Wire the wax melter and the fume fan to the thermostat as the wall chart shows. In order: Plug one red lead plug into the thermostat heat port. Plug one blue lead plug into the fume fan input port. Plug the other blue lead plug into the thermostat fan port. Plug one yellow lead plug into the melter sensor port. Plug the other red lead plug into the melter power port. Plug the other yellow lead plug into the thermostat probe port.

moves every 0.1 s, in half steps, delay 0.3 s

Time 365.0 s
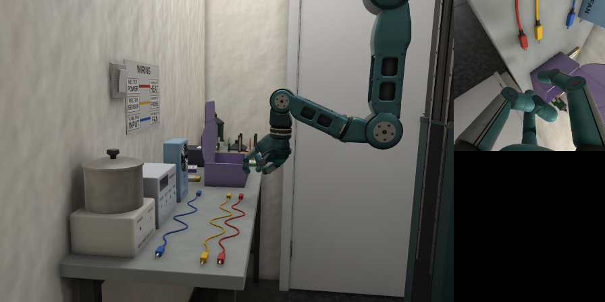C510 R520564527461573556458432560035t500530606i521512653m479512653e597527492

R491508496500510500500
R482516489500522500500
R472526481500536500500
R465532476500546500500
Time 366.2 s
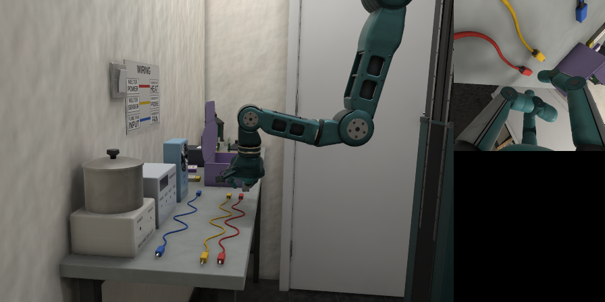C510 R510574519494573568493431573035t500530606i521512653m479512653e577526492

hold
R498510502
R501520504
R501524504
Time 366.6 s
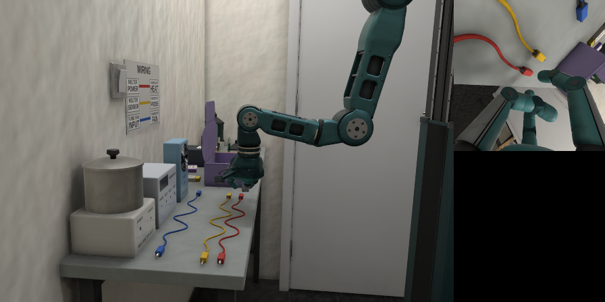C510 R510574519495573568493431572035t500530606i521512653m479512653e578526492

R500524502500502502500
R500522502
R500520502
R498512502
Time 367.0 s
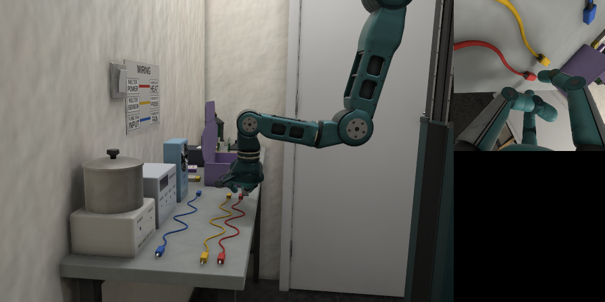C510 R510579520495573569494431572035t500530606i521512653m479512653e578526492

hold
R500500500
hold
Ri492495500m508495500
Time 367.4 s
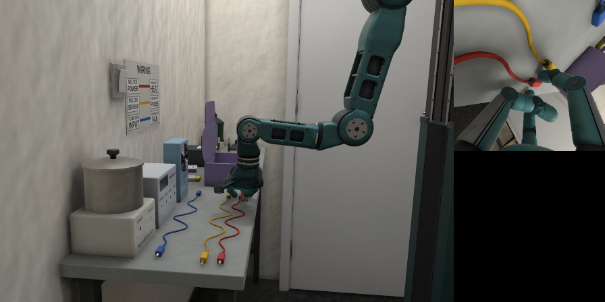C510 R510581520495573569495431572035t500530606i521512653m479512653e578526492

Ri484491492m516491492
Ri484491491m516491491
Ri484491490m516491490
Ri485491490m516491490
Ri485491490
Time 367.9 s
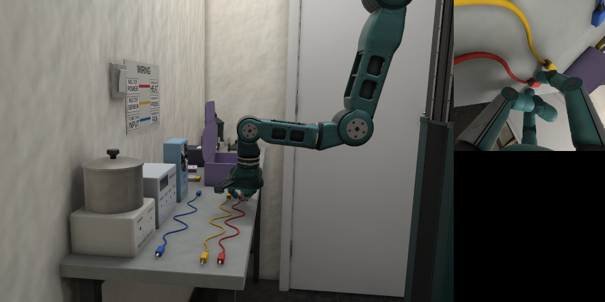C510 R510581520495573569495431572023t500530606i513507650m487508651e578526492

hold
Rt500499499m515491490
Rt500499498
hold
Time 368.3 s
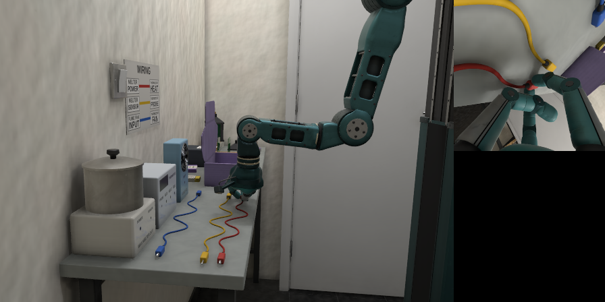C510 R510582520495573569495431572022t500530606i511507649m487507650e578526492

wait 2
R494486501
R484472503
R470460504500492500500
R460456505500484500500
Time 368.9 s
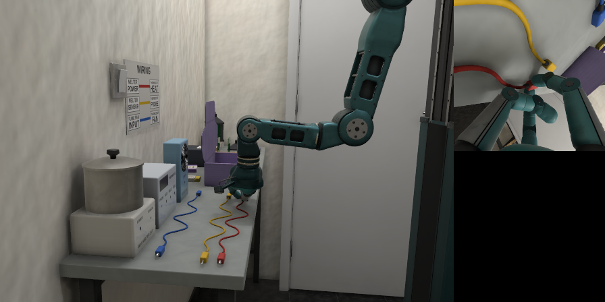C510 R510581520495573569495431572021t500529604i511506649m487507649e578526492

R454456506500480500500
R453460509500478500500
R461468507500480500500
R472476505500486500500
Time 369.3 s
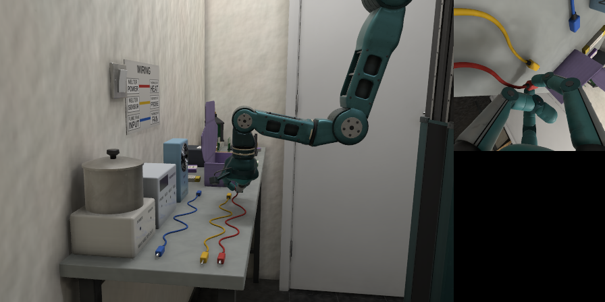C510 R503573521489573568489431572021t500529604i511506649m487507649e572524493

R486488503
hold
hold
hold
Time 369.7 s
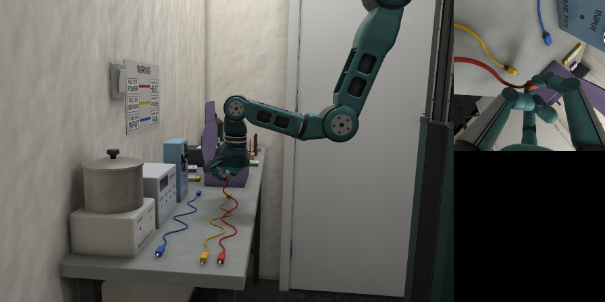C510 R496567523481573566481431570021t500529604i511506648m487507649e568523494

hold
R494500489500490500500
R487498476500478500500
R481496461500464500500
R475496452500454500500
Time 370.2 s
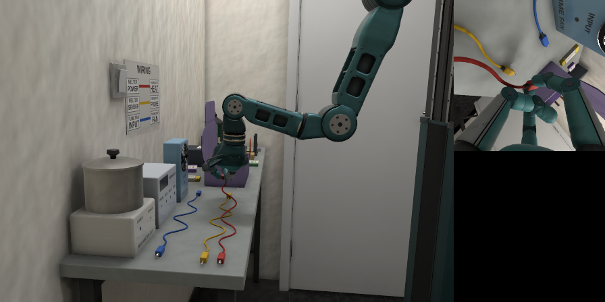C510 R495567523481573566480431570021t500529604i511506648m487507649e568523493

R469496445500448500500
R466496439500444500500
R466496437500440500500
R466496437500440500500
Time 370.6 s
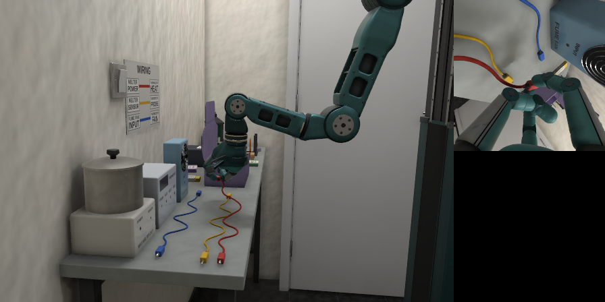C510 R490566514464573558462431562021t500529604i511506648m487507649e569523492

R464496440500440500500
R464496440500442500500
R467496445500446500500
R471496453498452500500
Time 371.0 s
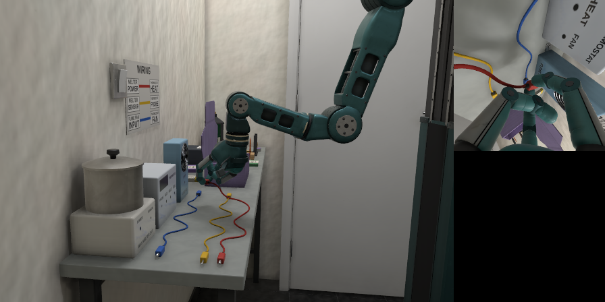C510 R482566500443573539440431541021t500529604i511506648m487507649e569523490

R477496464498464500500
R485496476500476500500
R494498487500488500500
hold
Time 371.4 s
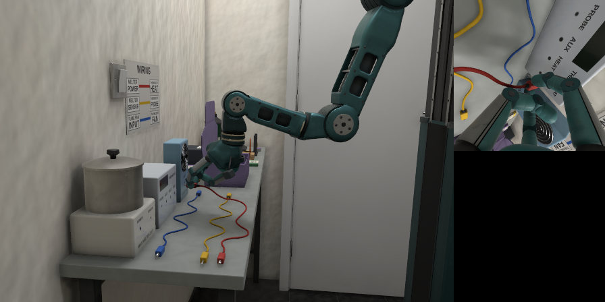C510 R475565489433573515429431516021t500529604i511506648m487507649e566522489

hold
R500500500500500500500
hold
hold
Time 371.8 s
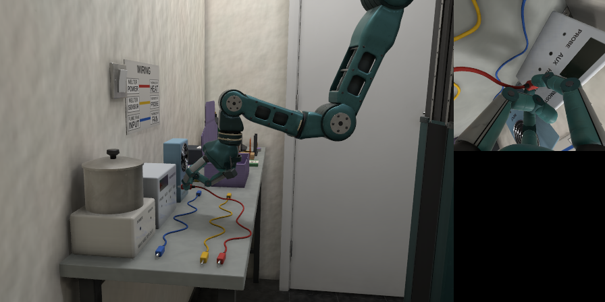C510 R474565486432573510428431511021t500529604i511506648m487507649e565522489

hold
R493512495500498502500
R488526490500496502500
R485532486500496502500
R486528488500496502500
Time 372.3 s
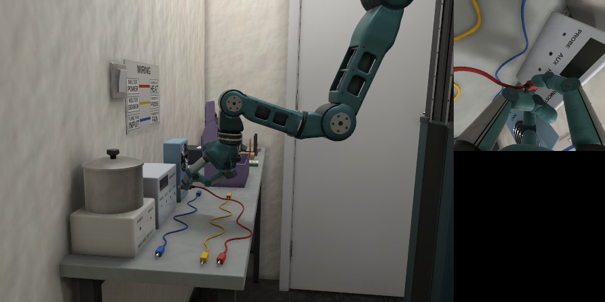C510 R473565486432572509428431510021t500529604i511506648m487507649e565522489

R489516494
R489506498
R490500500
R490500502
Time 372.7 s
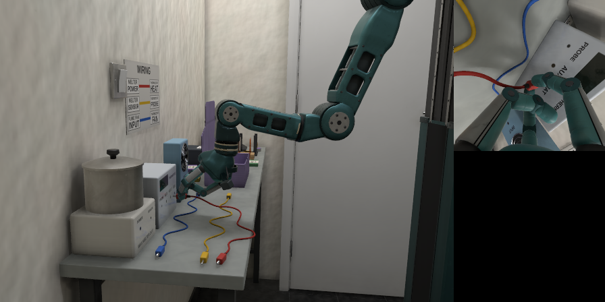C510 R471571484431572508429430508021t500529604i511506648m487507649e563521488

R490498502
R486498503
R484500503
R482500503
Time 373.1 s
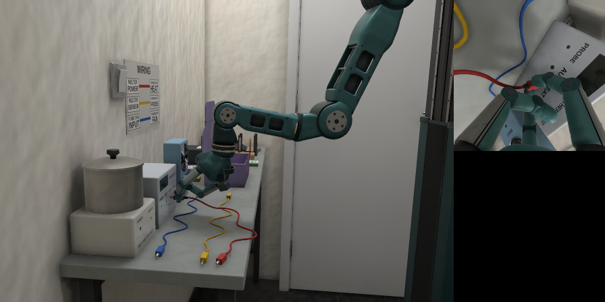C510 R469571484431572508429430508021t500529604i511506648m487507649e562521488

R484500503
hold
hold
R484500503
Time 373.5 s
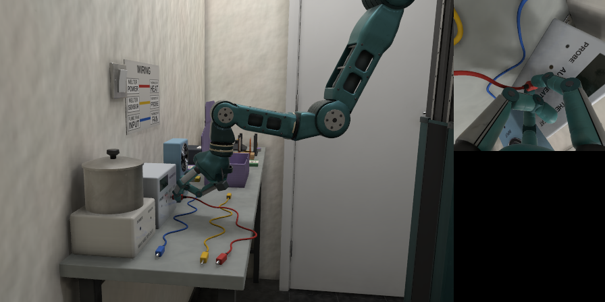C510 R468571484431572508429431508021t500529604i511506648m487507649e560520488

R482500503t500500501
R480500504
R478500502t500501502
R476498502
R476500504
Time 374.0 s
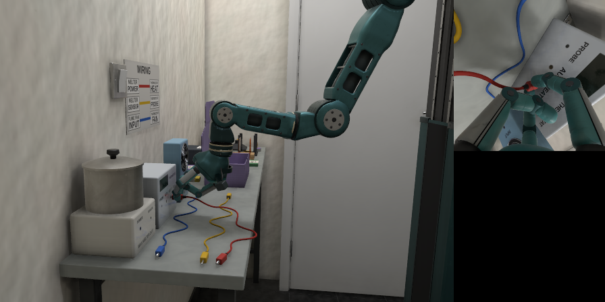C510 R468571484431572508428431508021t500529605i511506648m487507649e560520488

R478498504
R476498504
hold
hold
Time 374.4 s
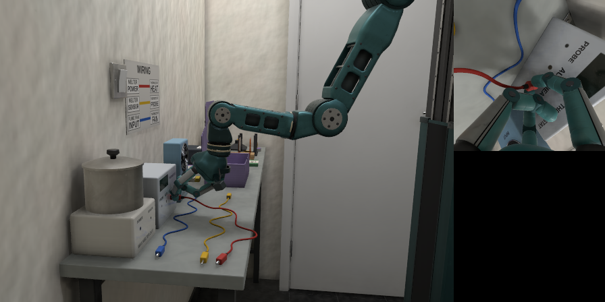C510 R467571484431572508428431508021t500530606i511506648m487507649e559519488

hold
hold
R486498503
R494498501
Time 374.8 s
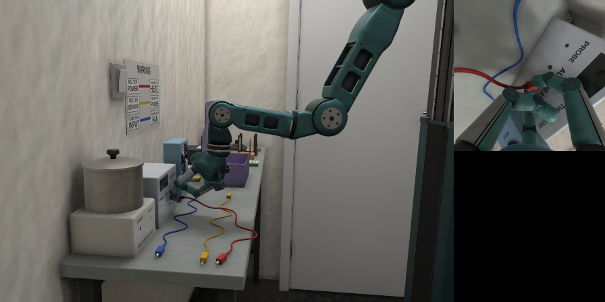C510 R467571484431572508428431508021t500530606i511506648m488507648e558519488

R500498500
R504498499
R504498501
R504498501
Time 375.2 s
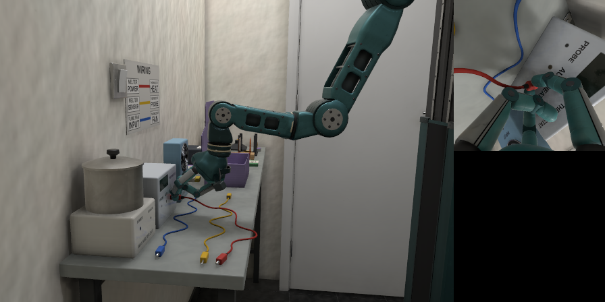C510 R467571484431572508429430508021t500530606i511506648m488507648e560520488

hold
Rt500499499
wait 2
Ri501501498m499501498
Rt500500501i508504498m492504498
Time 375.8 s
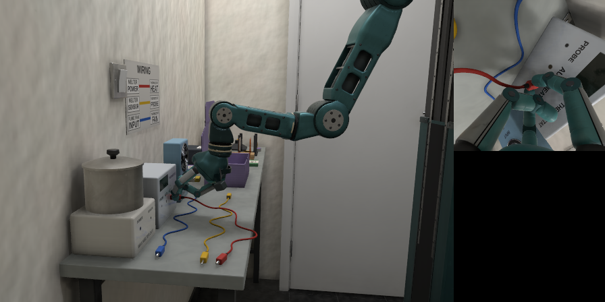C510 R467571484431572508429430508021t500529605i512507648m488507649e560520488

hold
R504498499i508504498m492504498
Rt500500498i508505502m493504502
Ri504502504m498501504
Ri498499503m502499503
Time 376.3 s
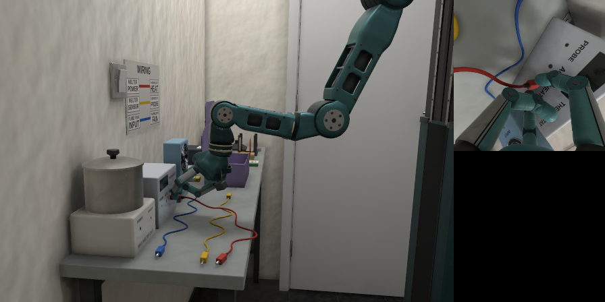C510 R468571484431572508429430508032t500529606i518511646m481511647e561520488

Ri496498503m503498503
Ri498499503m502499502
Rt500500501m500500502
hold
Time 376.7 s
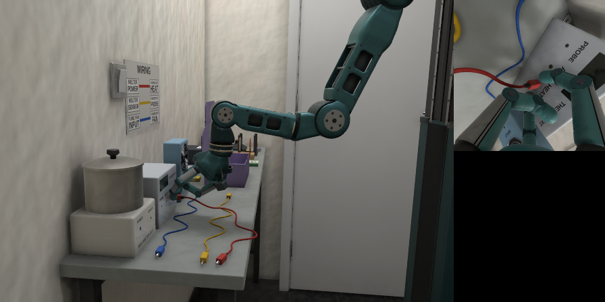C510 R468571484431572508429430508034t500529604i520512650m479512650e561520488

Rt500500502
R500498500
R510486500
R518474501
R521470514502502500500
R519474535504504499500
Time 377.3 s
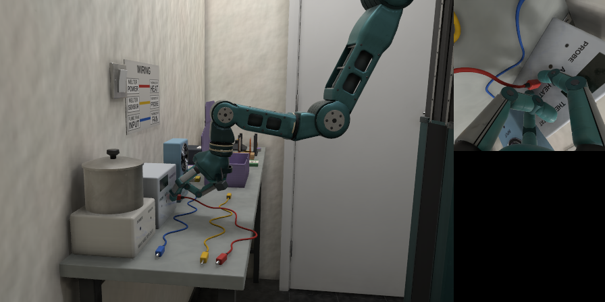C510 R468570484431572508429430508035t500529606i521512652m479512652e561520488

R516482566508506499500
R513492589512508498500
R510500600518510497500
R510508600521514494500
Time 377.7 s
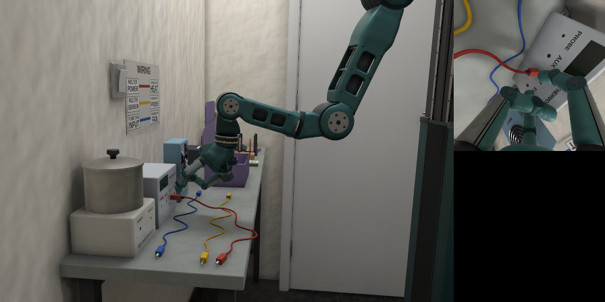C510 R472565487431572510429430508035t500529606i521512652m479512652e564522489

R510518598527518493500
R509526594531522494500
R508528586531522494500
R506526574529520493500
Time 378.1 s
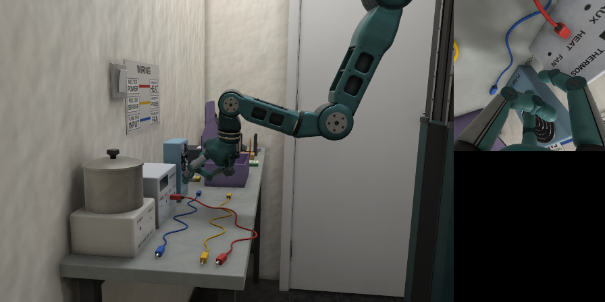C510 R475565507434572522427431505035t500529606i521512652m479512652e565522493

R504520556523516494500
R503516536516510497500
R501508518508506499500
hold
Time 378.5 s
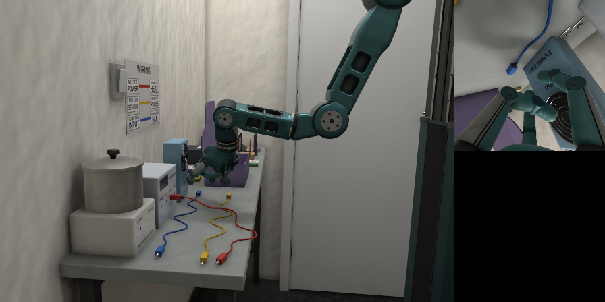C510 R477571527444567548424435502035t500529606i521512652m479512652e561520495

hold
hold
R500510500
R498520500
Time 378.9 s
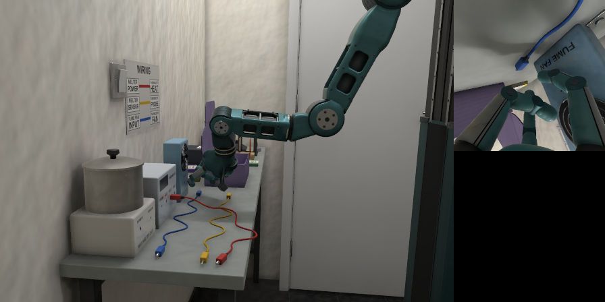C510 R477572531446565554423436501035t500529606i521512652m479512652e560520495

R498524500
R496524499
R498524498
R500522500
